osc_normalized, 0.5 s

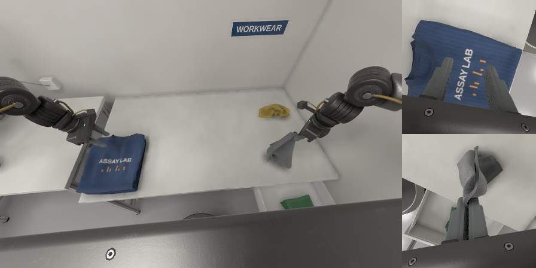R 431 -448 1052, 15 0 -99, 66 -75 10, 3. L 495 374 1049, 10 -31 -95, -99 -2 -10, 43. Base. Head -5 55. Camera 122 -6 1573, 57 -5 -82, -9 -100 0

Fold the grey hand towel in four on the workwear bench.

[0.086, 0.371, 0.382, -0.070, -0.117, 0.292, 0.99, -0.008, -0.198, -0.097, -0.229, 0.034, -0.015, 0.21, 0.000, 0.000, 0.000, 0.000, 0.000]
